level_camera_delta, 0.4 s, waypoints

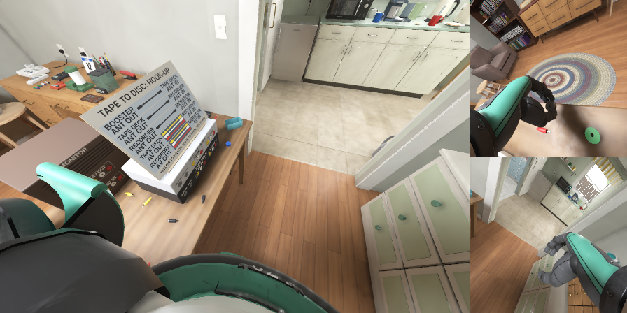R 475 98 62, 5 99 13, 33 -14 93, 44, tips 16 17 125, 24 76 125, 6 76 125, -10 40 66, -21 39 59. L -829 569 125, -1 100 7, 98 0 19, 19, tips 15 -30 124, 24 -62 125, 7 -65 125, -10 -41 57, -22 -41 52. Base. Head 20 48. Camera 643, -1 77 64, 100 2 0

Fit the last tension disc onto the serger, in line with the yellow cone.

R500500500500500500501t500500500i500500500m500500500r500500499l500500500 L535412521500500500485t500490498i499505499m499506499r499499499l500500500 B500500500
